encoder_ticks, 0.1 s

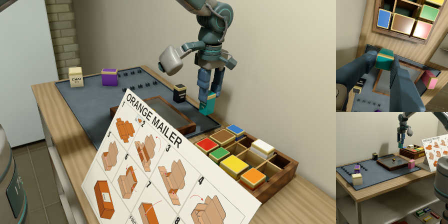R joints -6 54 69 0 57 -97, 717 72 171, 0 0 -100, -98 -22 0, 36. Torso joints 258. Base. Camera 282 -563 565, 38 77 -51, 91 -42 4
1980,2659,2835,2051,2697,948,36,258,0,0,2048

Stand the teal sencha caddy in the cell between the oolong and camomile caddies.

2028,2699,2751,2044,2736,881,0,258,0,0,2048
